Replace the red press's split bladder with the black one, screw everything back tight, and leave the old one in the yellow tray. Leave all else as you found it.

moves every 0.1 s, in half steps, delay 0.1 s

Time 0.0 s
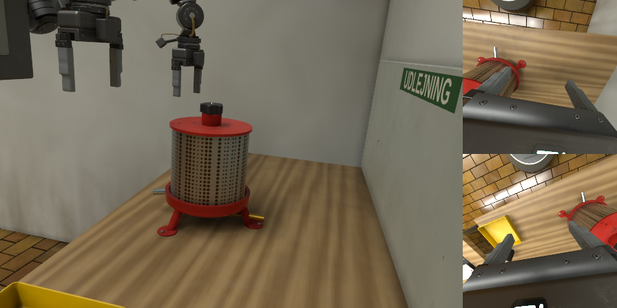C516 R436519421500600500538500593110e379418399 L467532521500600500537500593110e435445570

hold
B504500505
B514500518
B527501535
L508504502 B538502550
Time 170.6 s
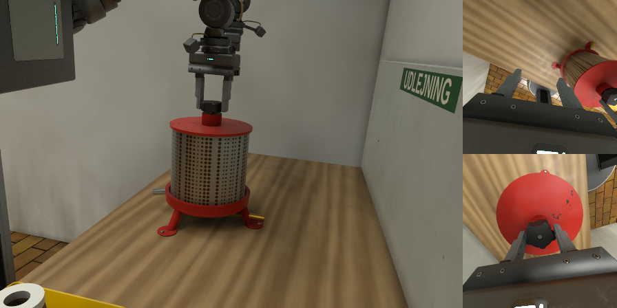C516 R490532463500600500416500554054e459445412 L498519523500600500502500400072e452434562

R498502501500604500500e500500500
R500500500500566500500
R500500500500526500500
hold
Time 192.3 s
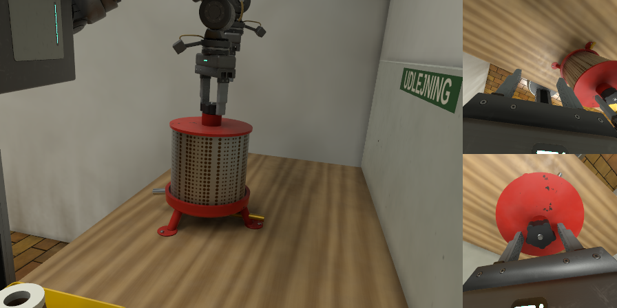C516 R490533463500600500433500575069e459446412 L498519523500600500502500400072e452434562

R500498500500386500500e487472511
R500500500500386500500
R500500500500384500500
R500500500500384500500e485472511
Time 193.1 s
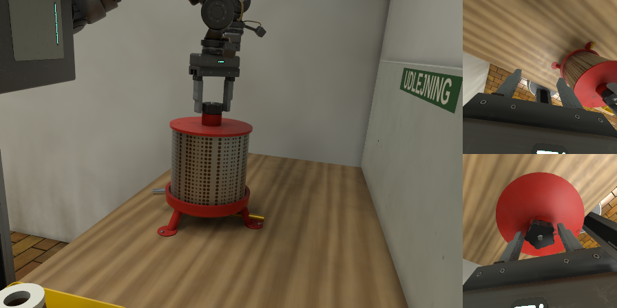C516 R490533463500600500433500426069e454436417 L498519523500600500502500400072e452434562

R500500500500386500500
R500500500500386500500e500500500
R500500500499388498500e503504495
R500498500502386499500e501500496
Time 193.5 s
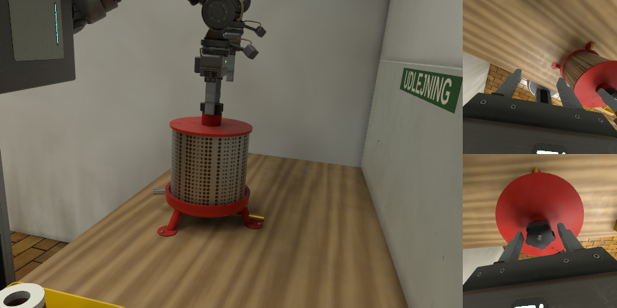C516 R490533463500600500510500401069e454436417 L498519523500600500502500400072e452434562

R500500500500386500500e499498498
R499500498500386500500e500500500
R500500500500384500500e500500500
R500500500500384500500e499500498
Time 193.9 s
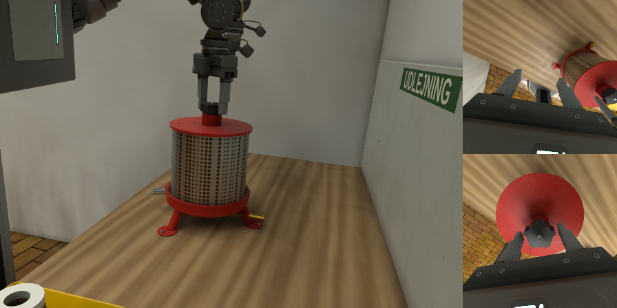C516 R490533463500600500580500440069e454435417 L498519523500600500502500400072e452434562

R500500500500386500500e501502497
R500500500500386500500e498498501
R500498500500384500500e498496501
R498500501500384500500e501502497
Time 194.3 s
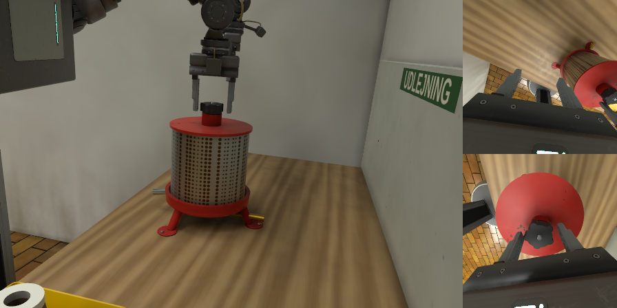C516 R490533463500600500600500509069e454435417 L498519523500600500502500400072e452434562

R498500501500394500500
R499500498500432500500
R500498500500474500500
R500500500
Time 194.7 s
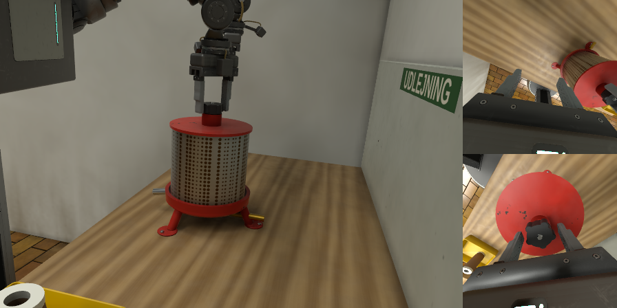C516 R490533463500600500569500573069e453434418 L498519523500600500502500400072e452434562

R500500500500500500500
R500500500500500500460
R500500500500500500460
R500500500500500500460
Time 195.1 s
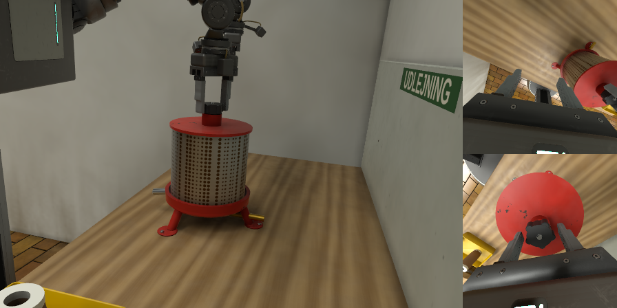C516 R490533463500600500568500573055e453434418 L498519523500600500502500400072e452434562

R500500500500500500460
R500500500500508500490
R500500500500546500490
R500500500500588500490
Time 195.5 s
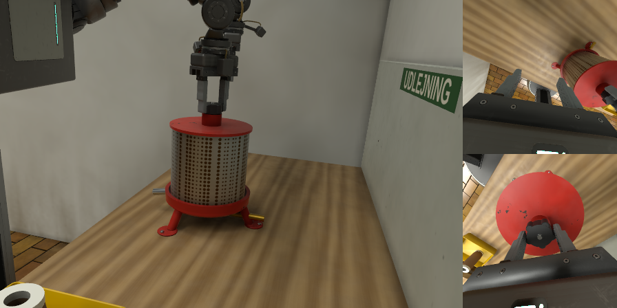C516 R490533463500600500577500563054e454435417 L498519523500600500502500400072e452434562

R500500500500610500500
R500500500500614500500
R500500500500616500500
R501500502500616500500
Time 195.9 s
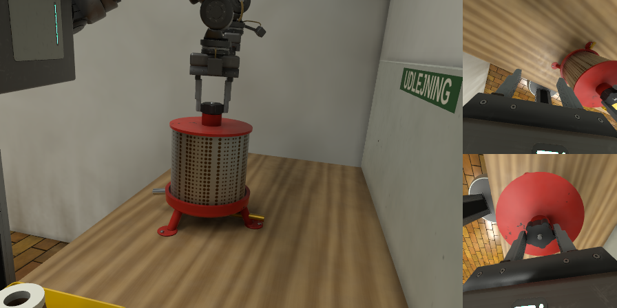C516 R490533463500600500600500497054e456439415 L498519523500600500502500400072e452434562

R501500502500614500500
R503500501500614500500
R503500501500616500500
R502500499500614500500e503508497
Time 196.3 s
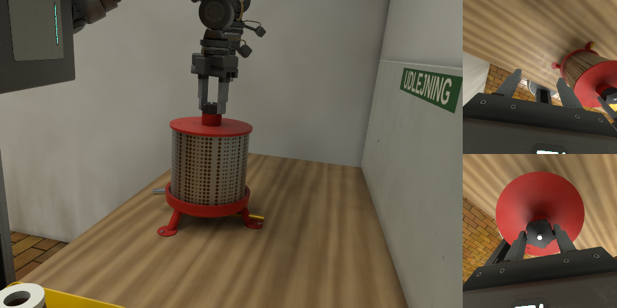C516 R489533463500600500556500417054e460447412 L498519523500600500502500400072e452434562

R502500499500614500500e500498500
R502500499500614500500e500498500
R502500499500616500500e499498503
R502500499500616500500e499500503
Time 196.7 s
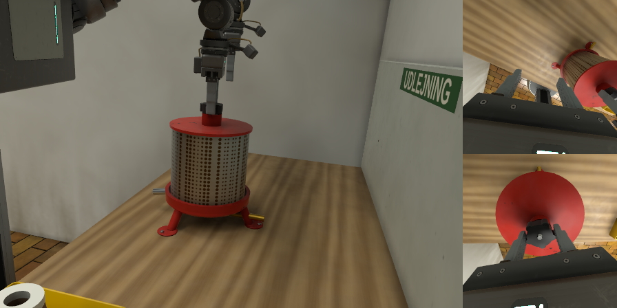C516 R489533463500600500476500403054e460446412 L498519523500600500502500400072e452434562

R502500499500614500500e499498503
R502500499500614500500e500500500
R502500499500614500500e501500502
R501500497500614500500e499496503
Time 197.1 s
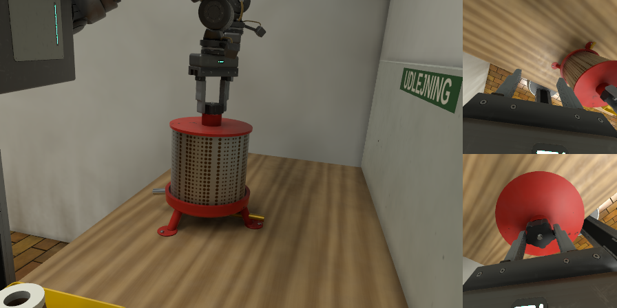C516 R490533463500600500412500453054e460446412 L498519523500600500502500400072e452434562

R501500497500614500500e500500500
R501500497500614500500e500500500
R501500497500614500500e502504499
R501500497500614500500e501500502
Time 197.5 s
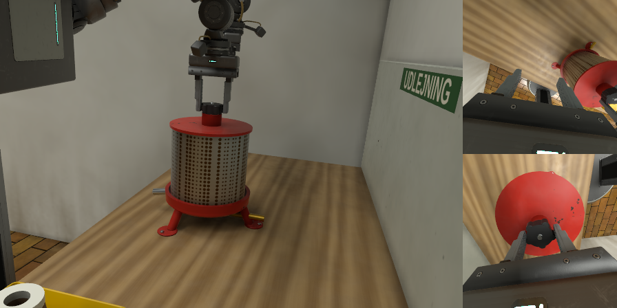C516 R490533463500600500403500523054e460446412 L498519523500600500502500400072e452434562

R499500498501616502500e502504499
R499500498501608502500e500500500
R499500498501568502500
hold
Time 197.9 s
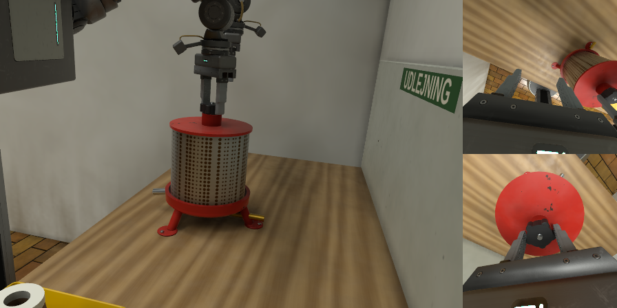C516 R490533463500600500448500585054e460447412 L498519523500600500502500400072e452434562

R500500500500510500500
R502500499
hold
R502500499500506500526
hold
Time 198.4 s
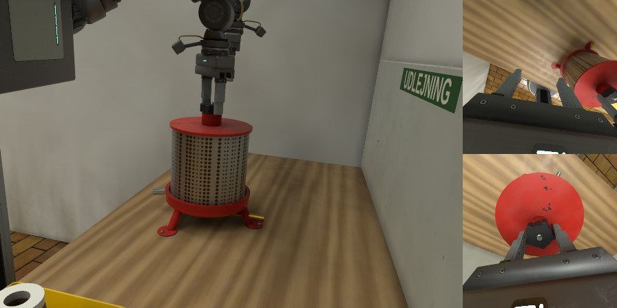C516 R490533463500600500449500586054e460447412 L498519523500600500502500400072e452434562

hold
hold
R498498501
R498488501
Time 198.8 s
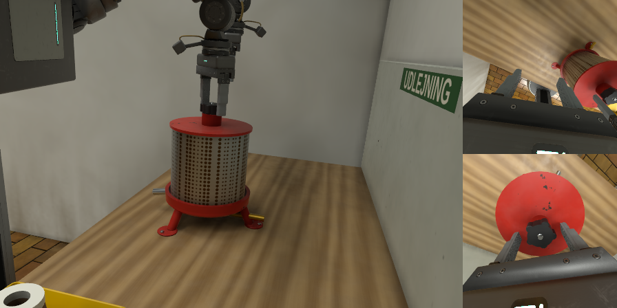C516 R490534463500600500452500588080e460447412 L498519523500600500502500400072e452434562

R498476501
R500462500
R500454494
R502448470e480450477
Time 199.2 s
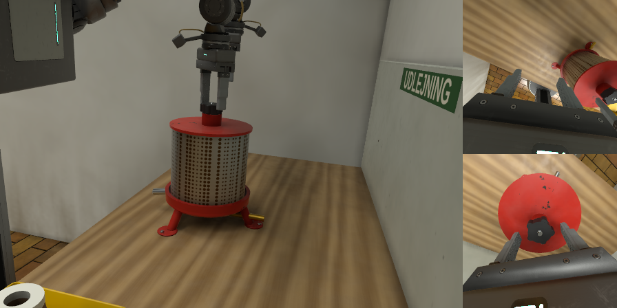C516 R490528463500600500452500588080e458443411 L498519523500600500502500400072e452434562

R506448441e475440456
R508466411e481458430
R509488394
R512500386
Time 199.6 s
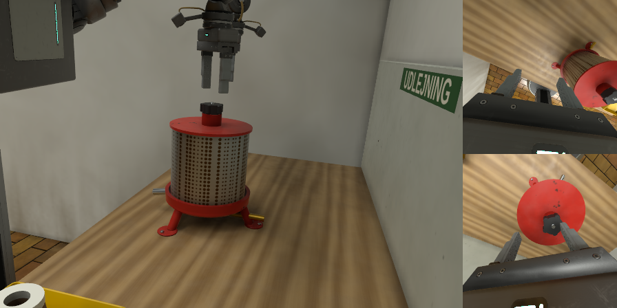C516 R491519449500600500452500588080e454434398 L498519523500600500502500400072e452434562

R512502386
R510500387
R509498389e478494421
R509498389e476494428
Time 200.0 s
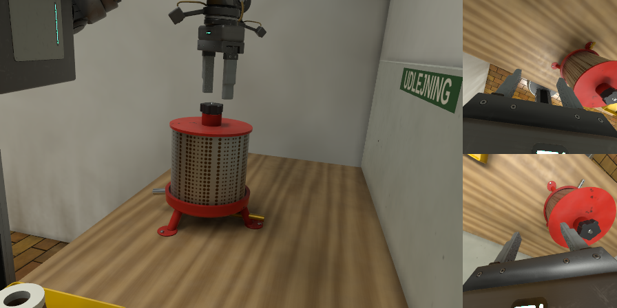C516 R494519428500600500452500588080e453434384 L498519523500600500502500400072e452434562

R509500396e476498436
R508502417
R507500441
R502498470
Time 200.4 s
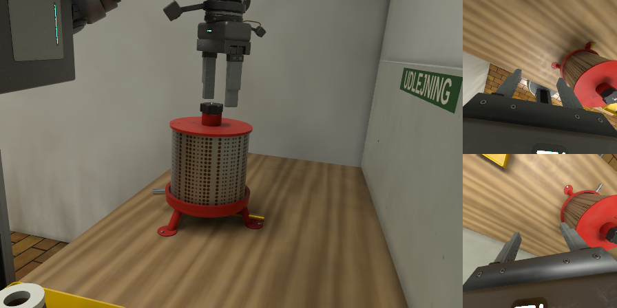C516 R496520405500600500452499588080e447434368 L498519523500600500502500400072e452434562

hold
hold
R501500502
hold
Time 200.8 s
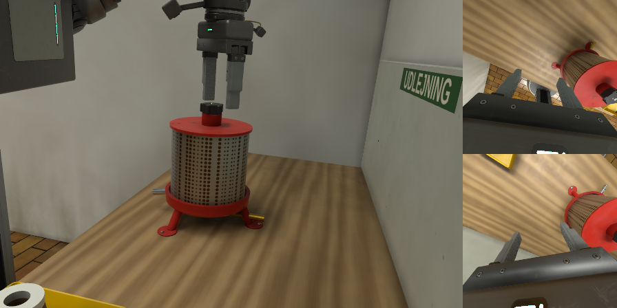C516 R496519403500600500452500588080e447434368 L498519523500600500502500400072e452434562

hold
hold
hold
hold
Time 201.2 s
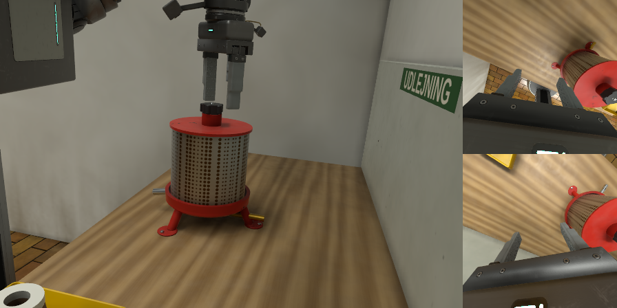C516 R496519403500600500452500588080e447434368 L498519523500600500502500400072e452434562

hold
hold
hold
hold
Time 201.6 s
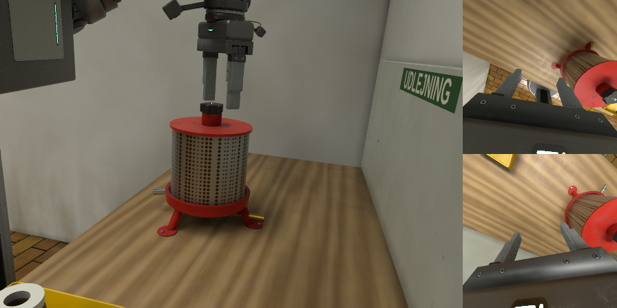C516 R496519403500600500452500588080e447434368 L498519523500600500502500400072e452434562

hold
hold
hold
hold
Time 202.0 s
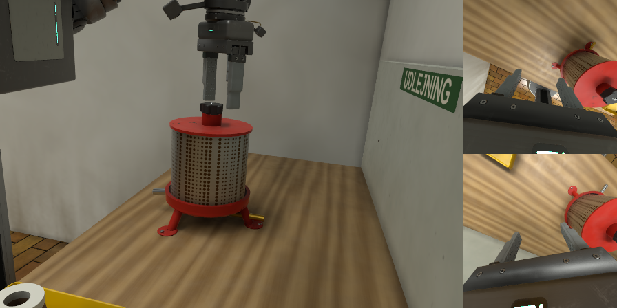C516 R496519403500600500452500588080e447434368 L498519523500600500502500400072e452434562

done
